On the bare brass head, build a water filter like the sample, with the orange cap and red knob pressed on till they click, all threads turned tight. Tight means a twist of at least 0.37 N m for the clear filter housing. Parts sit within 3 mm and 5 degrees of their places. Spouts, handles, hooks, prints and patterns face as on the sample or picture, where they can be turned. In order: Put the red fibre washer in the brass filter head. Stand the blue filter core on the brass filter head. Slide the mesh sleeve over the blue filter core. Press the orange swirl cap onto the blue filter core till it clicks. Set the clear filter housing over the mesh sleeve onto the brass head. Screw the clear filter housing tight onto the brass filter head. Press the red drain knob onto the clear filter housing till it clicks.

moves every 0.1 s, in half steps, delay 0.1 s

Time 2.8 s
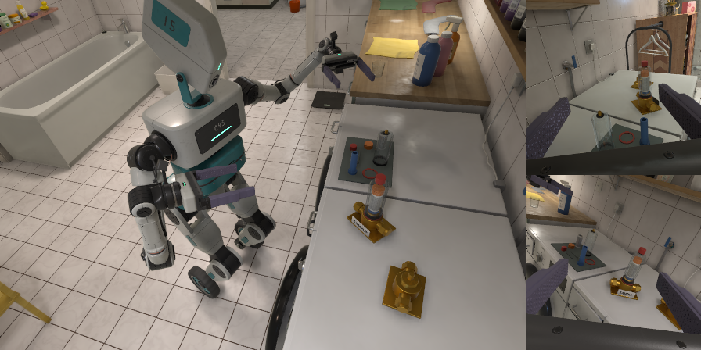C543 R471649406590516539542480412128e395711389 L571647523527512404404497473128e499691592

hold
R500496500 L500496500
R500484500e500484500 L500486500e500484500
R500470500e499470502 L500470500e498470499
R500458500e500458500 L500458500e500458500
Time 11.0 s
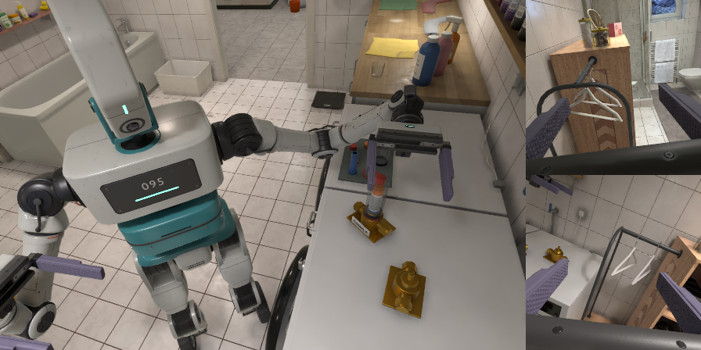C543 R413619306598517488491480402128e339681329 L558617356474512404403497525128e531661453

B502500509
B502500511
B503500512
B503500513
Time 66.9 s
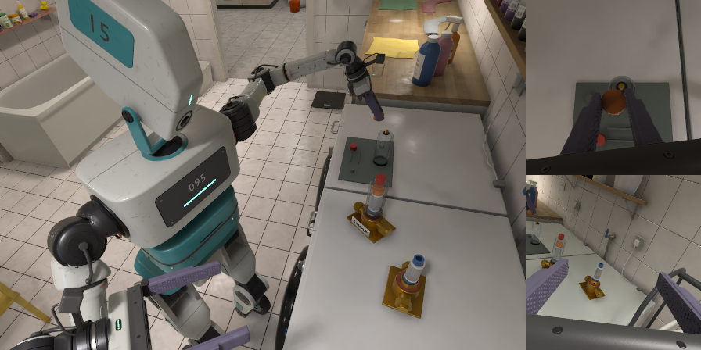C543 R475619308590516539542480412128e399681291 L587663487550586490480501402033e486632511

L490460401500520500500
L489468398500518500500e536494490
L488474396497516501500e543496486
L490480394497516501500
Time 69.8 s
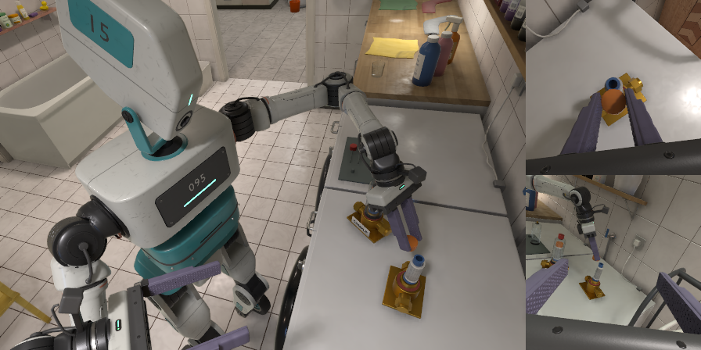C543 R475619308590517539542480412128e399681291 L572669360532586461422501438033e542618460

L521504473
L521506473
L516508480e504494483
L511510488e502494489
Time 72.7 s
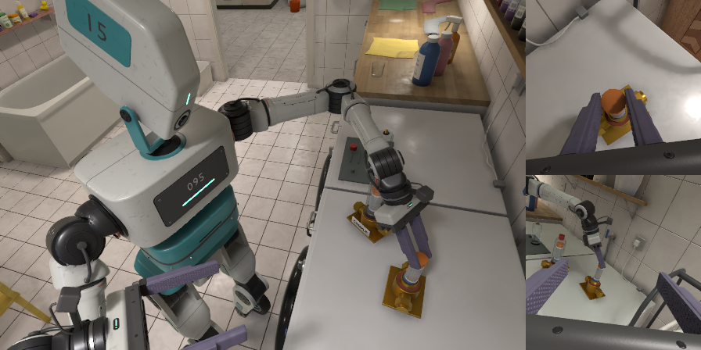C543 R474619308590516539542480412128e398681291 L577678353534584457422500438034e543622455

L498558506
hold
hold
L497528505
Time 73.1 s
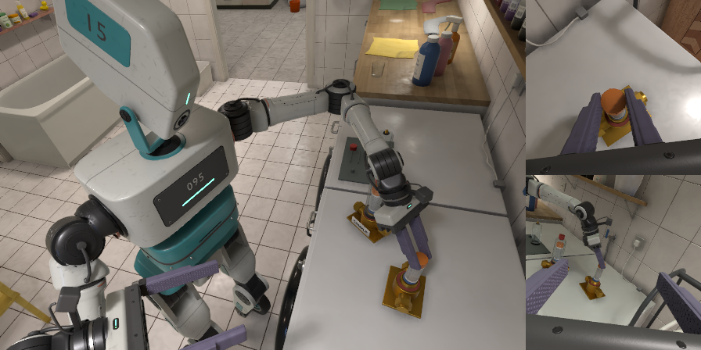C543 R474619308590516539542480412128e398681291 L577678353534583457421500438033e543622456

L497506505509500508517
L498502503
hold
L499502502
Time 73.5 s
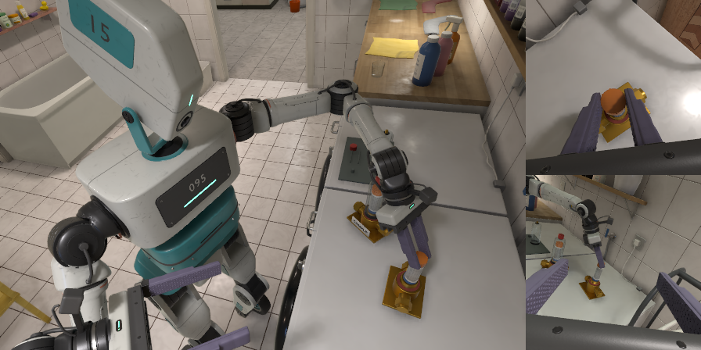C543 R475619308590516539542480412128e399681290 L577678353532586460422500438034e543621455

hold
hold
L500496500
L500478500
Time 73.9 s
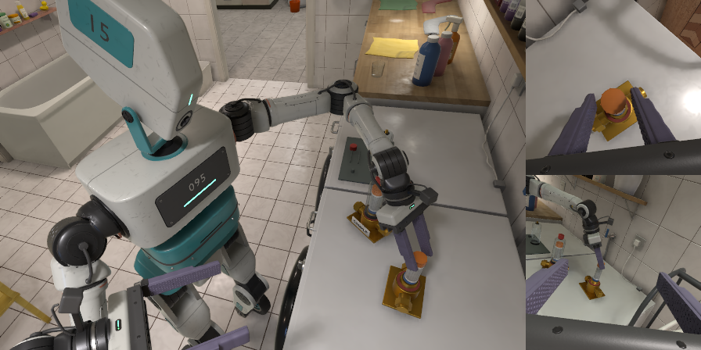C543 R475619308590517539542480412128e399681290 L577678353531586460421500438050e543621454

L500462500
L502468497
L504484493
L503496495
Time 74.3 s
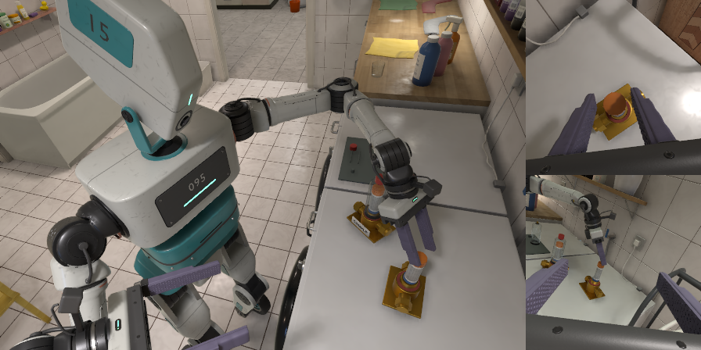C543 R475619308590516539542480412128e399681291 L577672353531586460421500438050e544619454

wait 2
L500500500500500500460
L501502498500500500460
L500502500500500500460
hold
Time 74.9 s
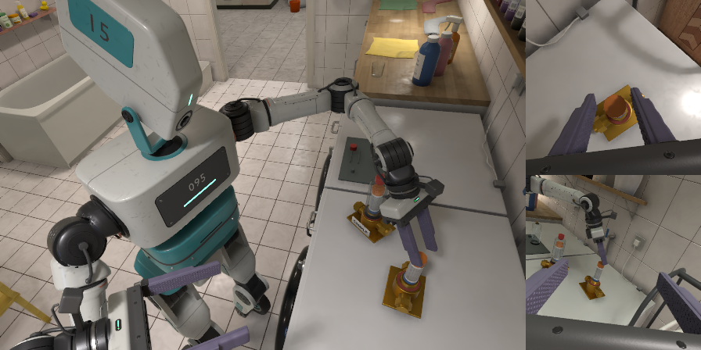C543 R475619308590517540542480412128e399681291 L578672352531586460422500438050e544619453

L500500500
L500500500500500500469
hold
hold
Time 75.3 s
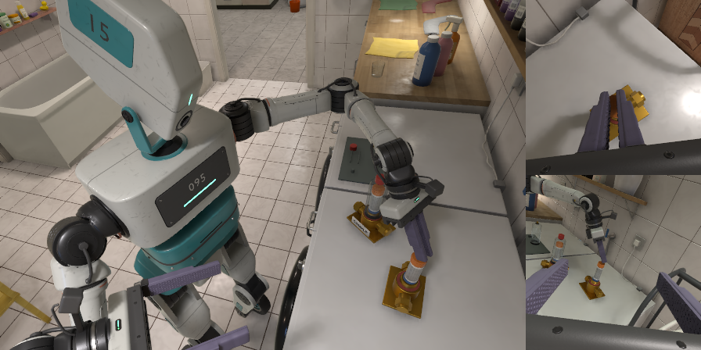C543 R475619308590517540542480412128e399681291 L578672352531586460421500438010e544619453

hold
hold
hold
L500506500
L500512500
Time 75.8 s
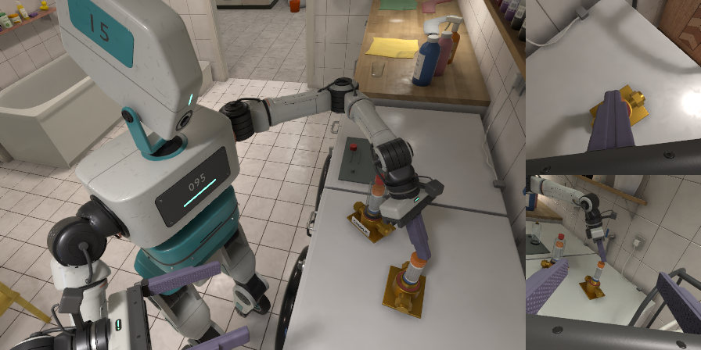C543 R475619308590516540542480412128e399681291 L578672352531586460421500438000e544619453

L500520500
L500526500
L500536500e500506500
L501546503e500504500
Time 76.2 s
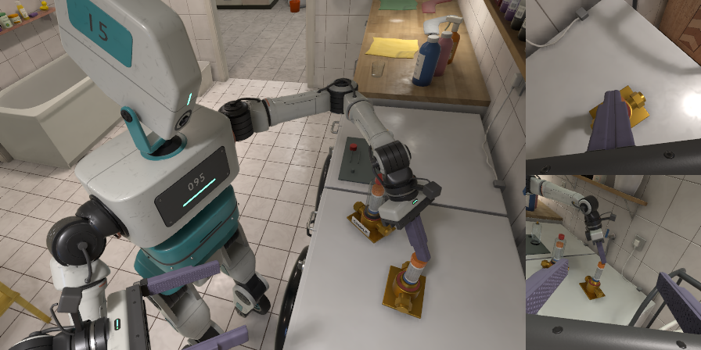C543 R474619308590516540542480412128e398681291 L578673352533585459421500438000e544620454

L499554504e501514498
L499560504e502518494
L499562504
L498564506
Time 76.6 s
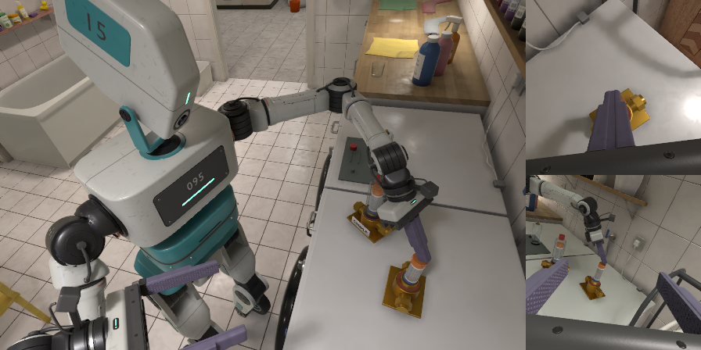C543 R474619309590516539542480412128e398681291 L578674352534584457421500438000e543620454

hold
hold
L498530506
L498500506
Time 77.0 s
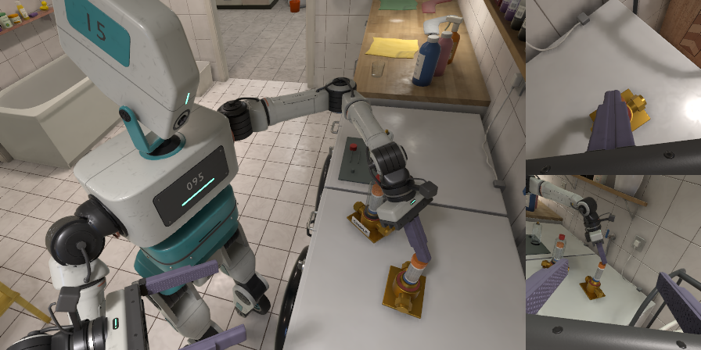C543 R474619308590516539542480412128e398681291 L578674352533585458422500438000e543620454

L501488503507494507500
L502478508506486506540
L502472523506478509540
L504470541508472513540
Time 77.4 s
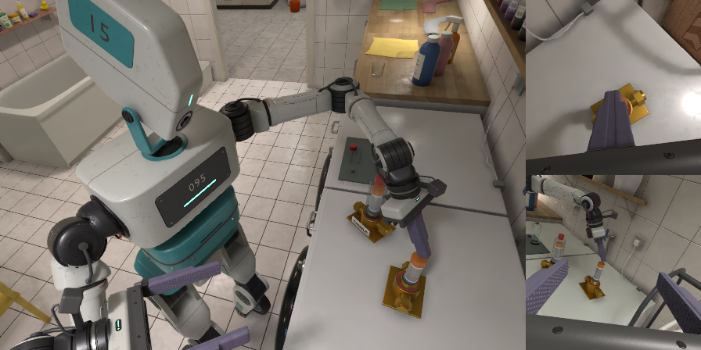C543 R475619308590516539542480412128e399681290 L578670355532588465428499431000e544617452

L508472563510470514540
L511472584510468514540
L512476600508470513536
L513480605508472513500e482488555
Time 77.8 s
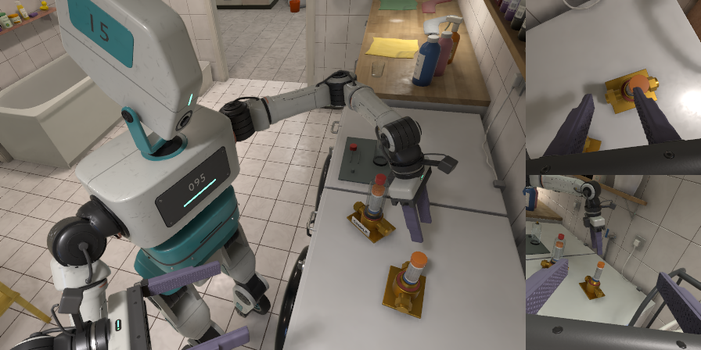C543 R475619308590516540542480412128e399681291 L580664372529593478446497416074e542614458

L514486608507476512500
L514488608508478510500
L514490608506480509500
L515490609506480509500
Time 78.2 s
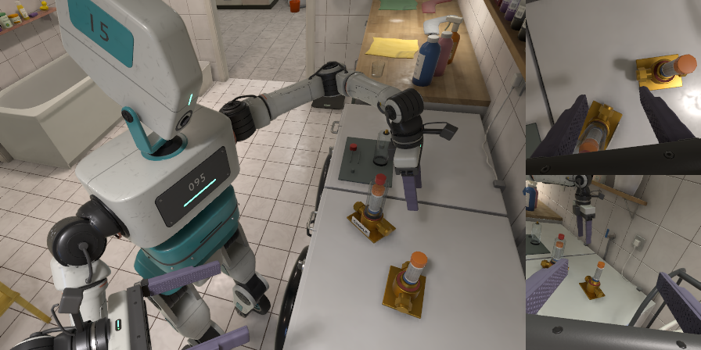C543 R475619308590516540542480412128e398681291 L583661396525596487461498408074e537614471

L514492608507482507500
L514494608507484507500
L514494608506484506500
L514496608503484507500
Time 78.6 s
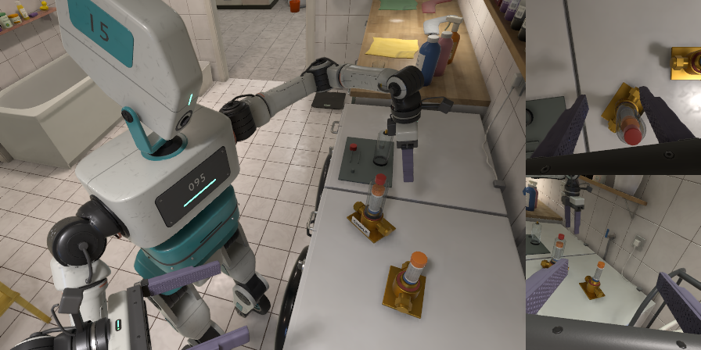C543 R475619308590516540542480412128e398681291 L586659420520598494473499404074e530616482

L515498607501484506500
L515500607501484506500
L515504607501482506500
L514506608501482506500
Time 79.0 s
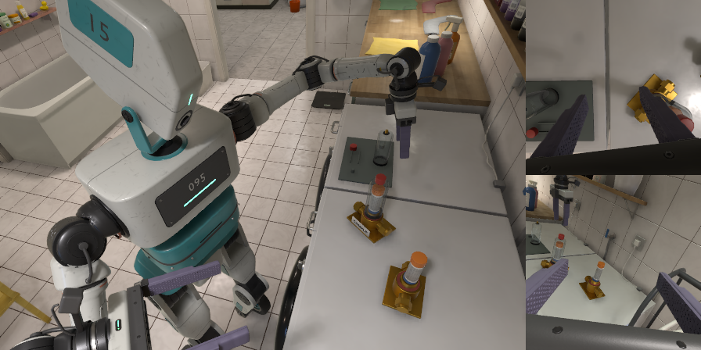C543 R475619308590516540542480412128e398681291 L589659443516599496486498401074e524619490

L512510607501480506500
L513516605500478507500
L513524603502476508500
L512532600502474508500
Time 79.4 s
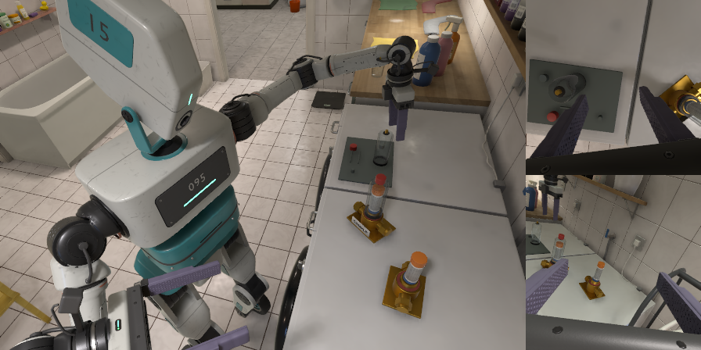C543 R475619308590516540542480412128e398681291 L592662466511599498502498400074e519621495

L511546594502470508500
L509558586500468510500
L507566565500468510500
L505568542502470508500
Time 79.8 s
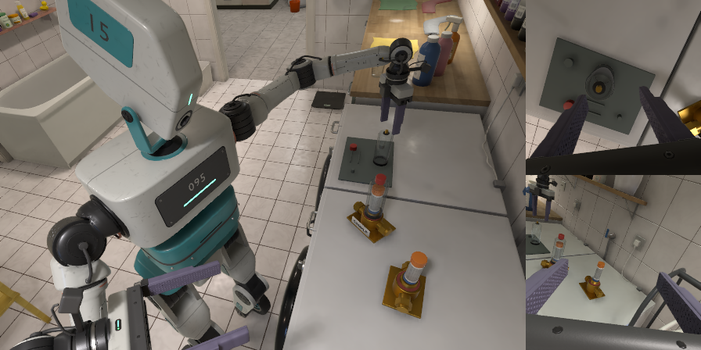C543 R475619308590517540542480412128e398681291 L594674484504600499525498403074e518621495

L503558521501478506500
L500542507499486504500
L499522502501492503500
hold
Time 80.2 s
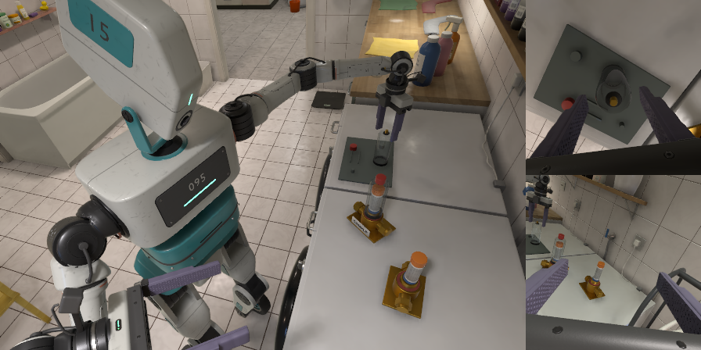C543 R475619308590517540542480412128e398681291 L594684487499600500537500407074e519622494

hold
hold
L501518498498500499494
L501538498
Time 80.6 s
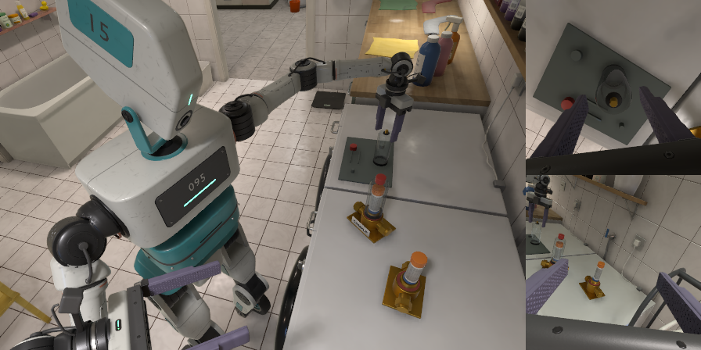C543 R475619308590516540542480412128e398681291 L594685487500600500538500407074e519622494

L500550500500500500500
L500550500
L500542500
L500528500
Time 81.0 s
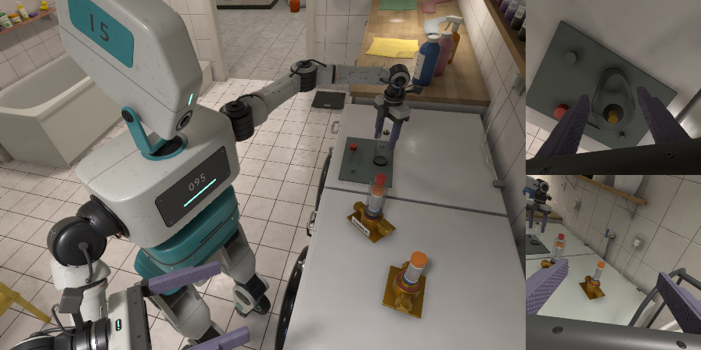C543 R475619308590517540542480412128e398681291 L594696487500600500538500407068e519623494

L500514500
hold
hold
L500500500500500500472
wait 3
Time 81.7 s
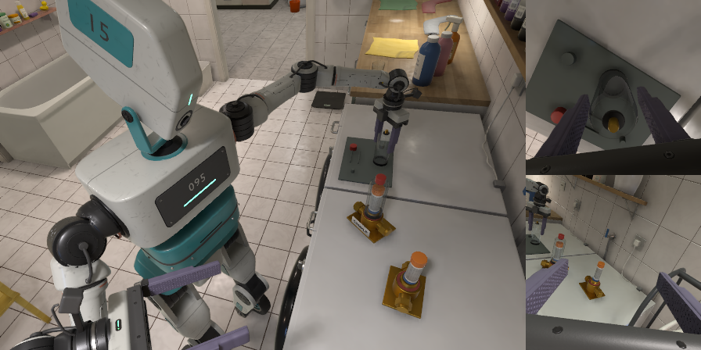C543 R475619308590517540542480412128e398681291 L594697487500600500538500407068e520623494

hold
hold
hold
hold
R508520503501500503500 L501488496500494500500
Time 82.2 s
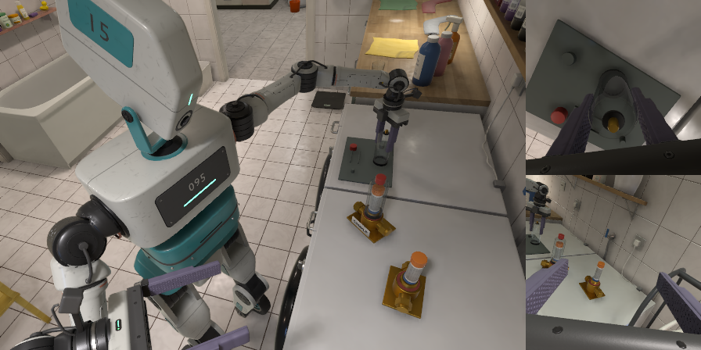C543 R475619308590517540542480412128e398681291 L594697487500600500538500407053e520623494

R520542509500500507500 L503474488500484500500
R543554519500500510500 L508458467500476500500
R565558529500500510460 L512448443500472500500
R582554536500500510460e530518527 L515444424500472500500
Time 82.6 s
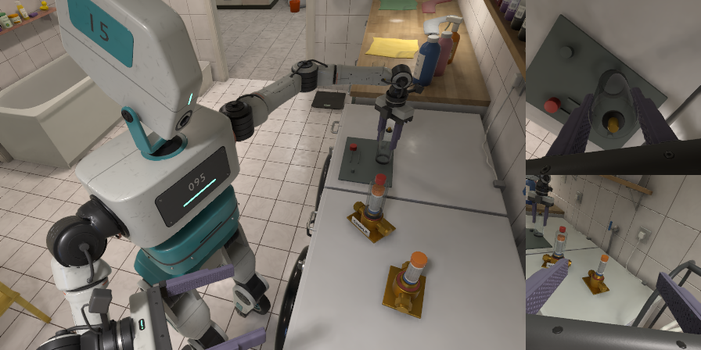C543 R484630312589522540544483412128e399685296 L596689480500600500552500415053e521622493

R588546541502500508460e544512525 L516448412500474500500
R592538543500500507500e550506522 L516452405500478500500
R595534542501502506463e553502521 L516456402500480500500
R597530542501502506500e558500522 L513460402500482500500
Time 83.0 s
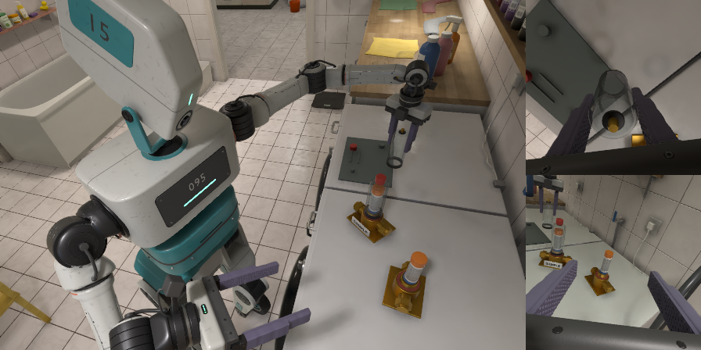C543 R504639321588527540545487412088e409687301 L599679460500600500566500425053e528621485

R596528543501500506500e561498524 L511462401500482500500
R596526543499500504500e561494527 L508464399500484500500
R597526542499502504500e560490529 L505464400499486502500
R596528543501502506500e559488530 L501464399499486502500
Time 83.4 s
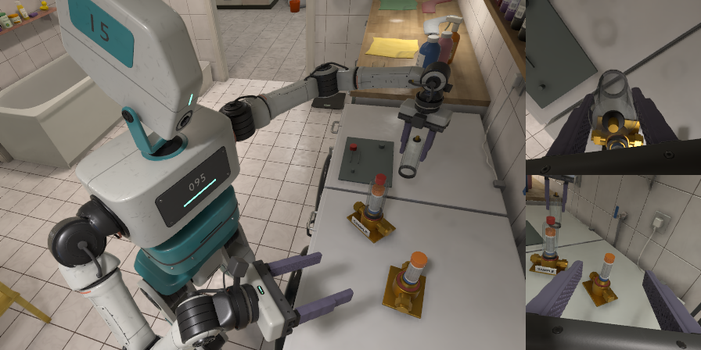C543 R525645331586530540545488412087e422685307 L601671438500600500575500434053e536618473

R596534543502502508500e556486531 L499466398498486499500
R593540541500500507500e554486531 L492466398498488499500
R590546539500500507500 L486468399500488500500
R586556537502502508500 L483468399500488500500
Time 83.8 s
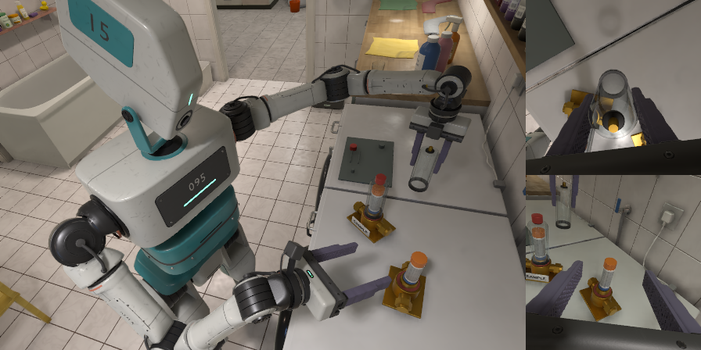C543 R545654340584535540546492412087e434682313 L599663416500600500581500442053e541615460

R582562536502502508500 L481468400500488500500e514474437
R574574533502500508500 L475470401500486500500
R565584529502500508500 L470470402500486500500
R553594521500502510500 L465472402497484501500
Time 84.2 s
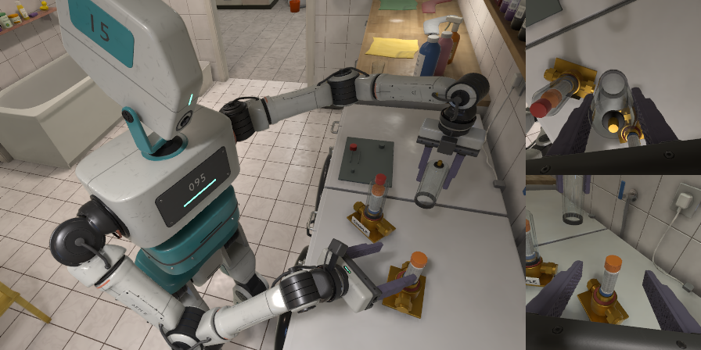C543 R561670348582540541547496412087e441680320 L594657394500600501587500450053e544610446

R542598516500502510500 L464472403497484501500
R528598512502500508500e503500507 L461476404500482500500
R517592507500502507500e497502501 L457478403500480500500
R507572500501502506500 L454482404500478500500
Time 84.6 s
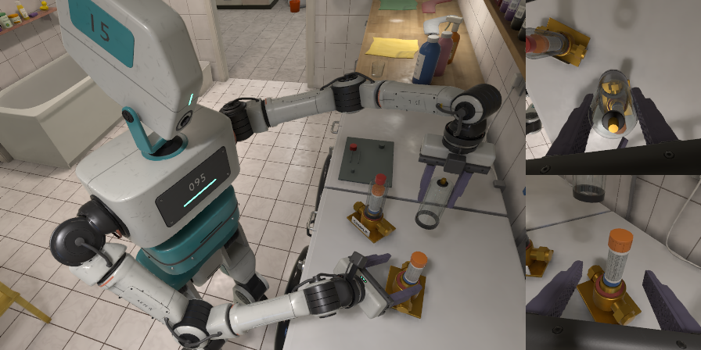C543 R568690351579546541546499411087e442680322 L586651373500600500593500463053e544607431

R502550501501500503500 L455486409500474500500
R501526498501500503500 L462498424500470500500
L472506442498470499500
R500498500 L482512469497476501500
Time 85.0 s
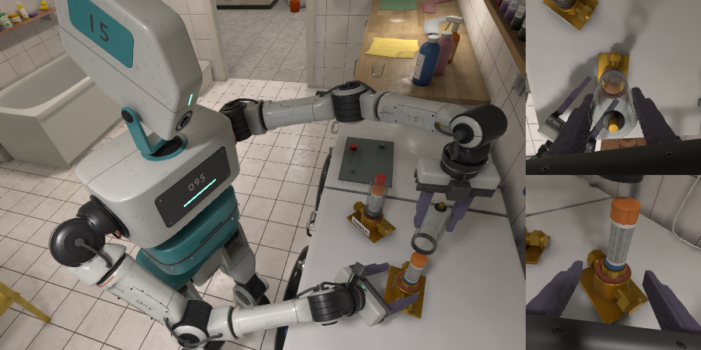C543 R568697351578547541546501411087e442680322 L577651356501600501599500483053e542605419

L492512487499484502500
L498508496500492500500
hold
L502500501500500500500
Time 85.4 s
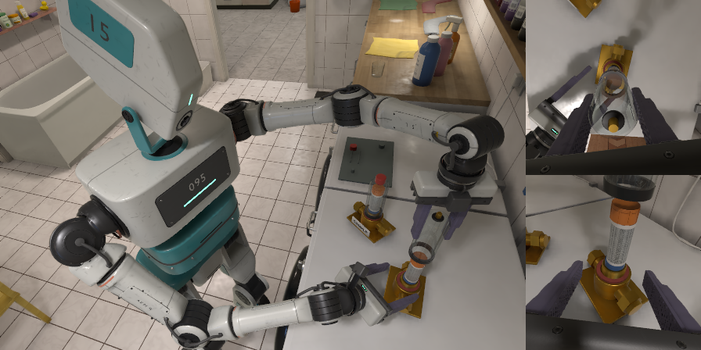C543 R568697351578547541546501411087e442680322 L576652354500600500600500491053e542606418

hold
hold
L497508501500490500500
L499516502500482500500
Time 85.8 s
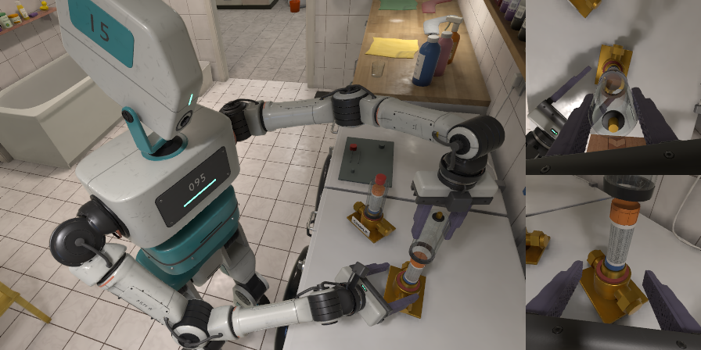C543 R568697351578547541546501411087e442680322 L576653355500600500600500494053e542607418

L501518503500480500500
L500518500500480500500
L500522500500478500500
L500530500500478500500
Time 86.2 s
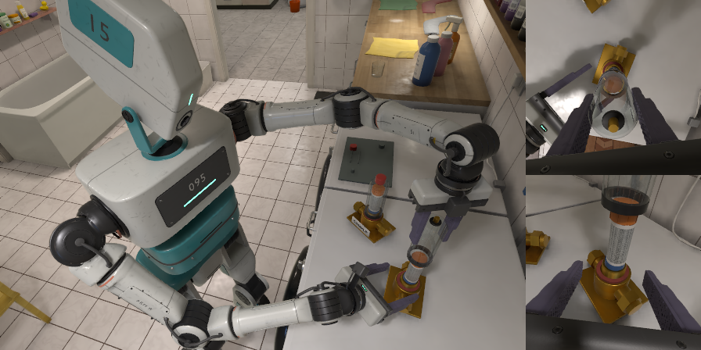C543 R568697351578547541546500411087e442680322 L576658355500600500600500510053e542609419

L500548500500482500500
L500568500500486500500
L500576500
L500574500
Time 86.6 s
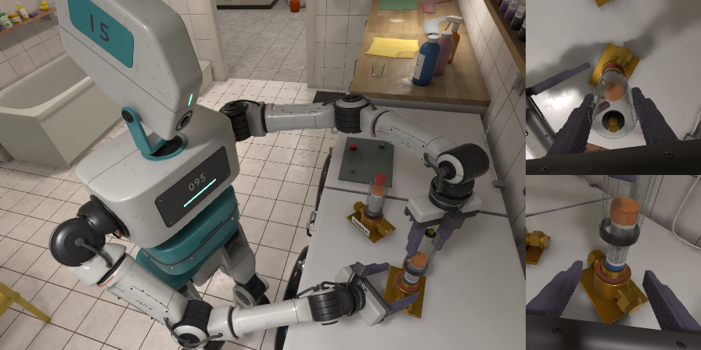C543 R568697351578547541546501411087e442680322 L576671355500600500598500520053e544615421

L499558502
L500540500
L500524500
L500518500
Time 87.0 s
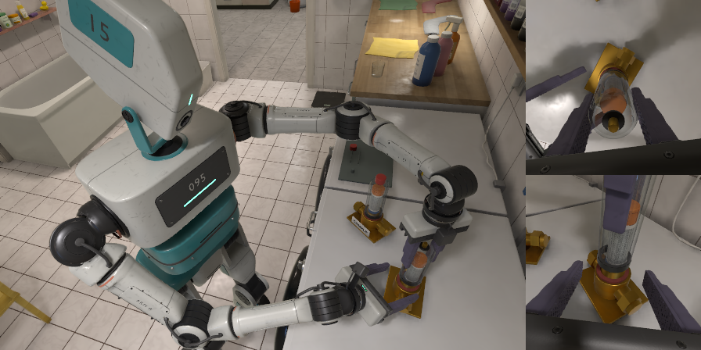C543 R568697351578547541546500411087e442680322 L576681355500600500598500520053e544620422

L500518500
L499518502
L499512502
hold
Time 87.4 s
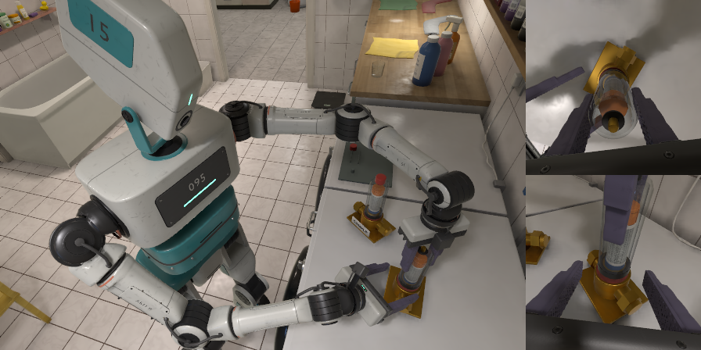C543 R568697351578547541546500411087e442680322 L576684354500600500598500520053e544621423

hold
R514508507500500500494 L501508503503542499500
R529516515 L501508503503586499500
R535520519498500499500 L499508504503604499500
R535522516 L499508504503606499500
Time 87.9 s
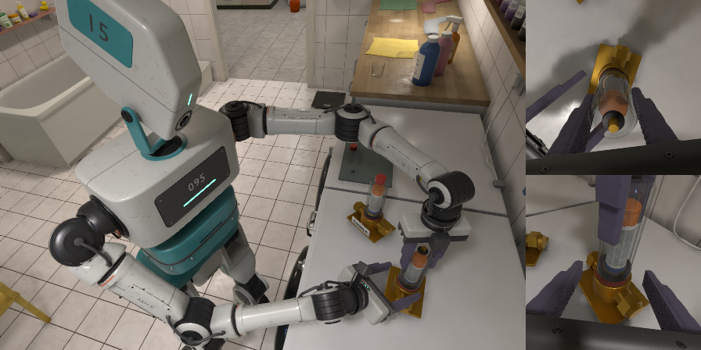C543 R572699353578547541546500411087e445678324 L576684354500600500598500480053e544621422

R527518513e524478504 L501508503501606498500
R519514508e517482497 L501506503501606498500
R512514503e511488498 L501506503501606498500
R509512504 L501506503501606498500
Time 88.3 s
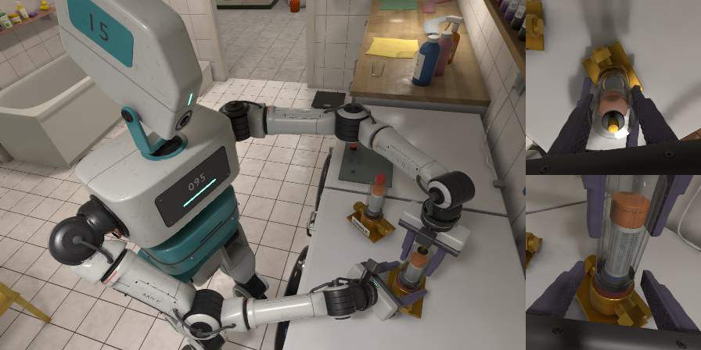C543 R577703355579547541546500411081e449674325 L576684354500600500555500417053e544621422

R506508502 L501506503501608498500
R502504501500500500470 L501506503501608498500
L501506503501606498500
L501506503500606500500
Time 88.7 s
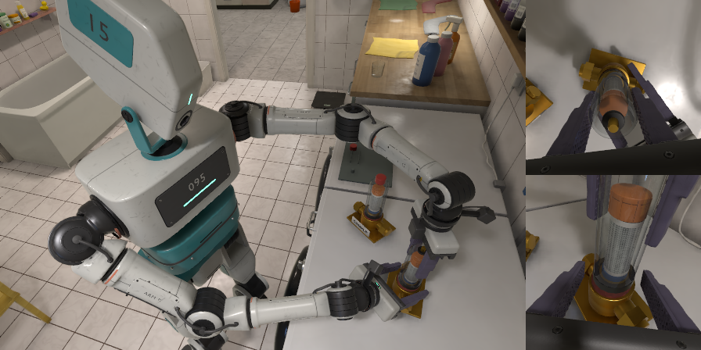C543 R578704356579547541546500411081e450673326 L576684355500600500479500402053e544621422

R500502500 L501506503500606500500
L501504503500606500500
L501504503500606500500
L501504503500606500500
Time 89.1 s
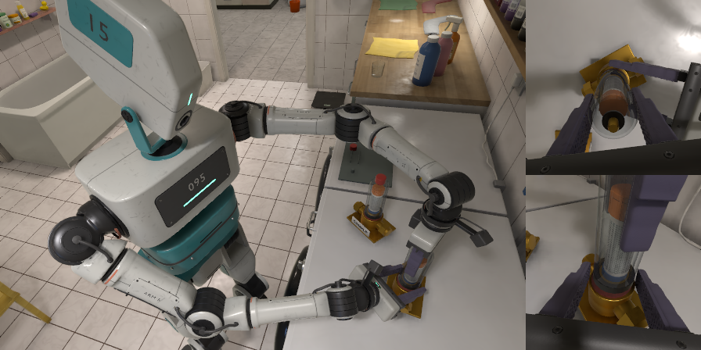C543 R578704356579547541546500411065e450673326 L576684355500600500416500445053e544621422

L499504502500606500500
L499504502500606500500
L499504502500606500500
L499504502500606500500
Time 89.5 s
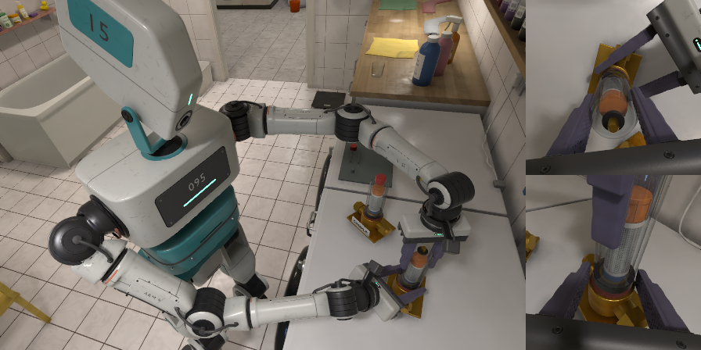C543 R578704356579547541546500411065e450673325 L576684355500600500402500520053e544621422

L499504502500608500500
L499502502500608500500
L499502502500606500500
L499502502500606500500
